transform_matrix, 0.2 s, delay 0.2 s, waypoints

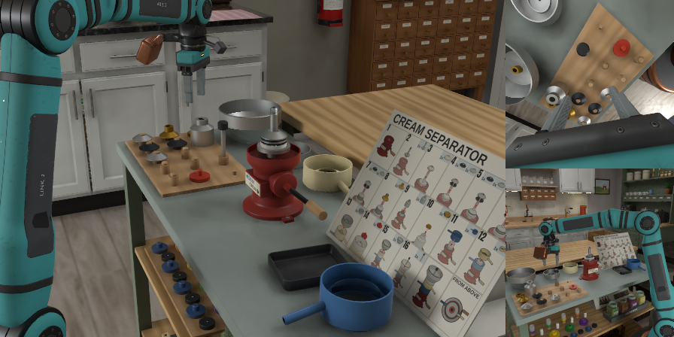R 499 547 197, 0 -1 -100, -53 -85 1, 70. Base. Camera 255 -1056 646, 22 90 -38, 97 -24 0
matrix: 0.847 -0.532 -0.002 0.499 -0.532 -0.847 -0.010 0.547 0.004 0.009 -1.000 0.197; gripper: 0.070
base: 0.000 0.000 0.000

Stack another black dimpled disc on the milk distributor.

matrix: 0.848 -0.530 -0.001 0.459 -0.530 -0.848 -0.001 0.646 0.000 0.001 -1.000 0.092
base: 0.001 0.001 0.000
